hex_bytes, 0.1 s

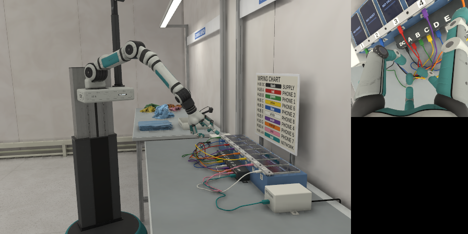R 157 360 1610, 48 87 12, -84 50 -22, 34, tips 0 -25 132, 109 -35 132, 15 20 132, -15 20 133, -113 -36 129. Base. Camera 1366, 0 16 99, 100 3 0

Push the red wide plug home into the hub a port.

8107ED826838814816C8780080080080080080080B80D8077FD811808800800800800800800
